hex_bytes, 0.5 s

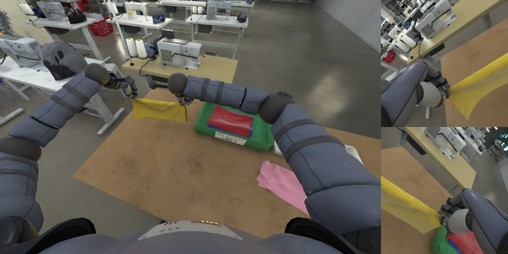R -40 437 491, 1 100 5, 14 -5 99, 0, tips 16 45 122, 22 57 126, 4 56 124, -13 51 122, -28 53 109. L -293 426 528, 0 100 5, -14 5 -99, 0, tips 16 -44 122, 20 -56 125, 4 -53 124, -13 -51 122, -27 -52 109. Base. Head 0 52. Camera 620, 0 79 61, 100 0 0

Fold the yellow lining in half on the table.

82F4A77B6820809789FFF8008008008008008008008008008008008008008008007C9BCE7B07EB7F579FFFF800800800800800800800800800800800800800800800800800800800800
